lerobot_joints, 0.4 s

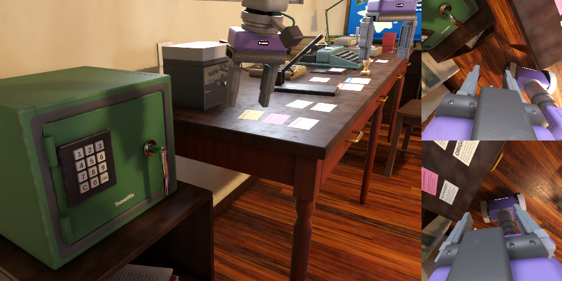R joints -46 42 -15 90 -7 60 38, 422 78 951, 0 0 -100, 0 -100 0, 94. L joints 34 2 -11 124 -22 31 -28, 279 462 900, 14 10 -98, 5 -99 -9, 54. Torso joints 153. Camera -297 645 1048, 92 -18 -36, -20 -98 -2
{"right_j1.pos": -46.5, "right_j2.pos": 42.1, "right_j3.pos": -15.4, "right_j4.pos": 90.5, "right_j5.pos": -7.3, "right_j6.pos": 60.0, "right_j7.pos": 38.2, "right_grip.pos": 100, "left_j1.pos": 34.5, "left_j2.pos": 2.3, "left_j3.pos": -11.1, "left_j4.pos": 123.9, "left_j5.pos": -21.8, "left_j6.pos": 31.1, "left_j7.pos": -28.0, "left_grip.pos": 57, "t1.pos": 153.4}

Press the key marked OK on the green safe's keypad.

{"right_j1.pos": -46.5, "right_j2.pos": 42.2, "right_j3.pos": -15.4, "right_j4.pos": 90.5, "right_j5.pos": -7.3, "right_j6.pos": 60.0, "right_j7.pos": 38.2, "right_grip.pos": 100, "left_j1.pos": 43.3, "left_j2.pos": 8.1, "left_j3.pos": -13.9, "left_j4.pos": 127.9, "left_j5.pos": -23.0, "left_j6.pos": 1.9, "left_j7.pos": -30.3, "left_grip.pos": 0, "t1.pos": 153.4}
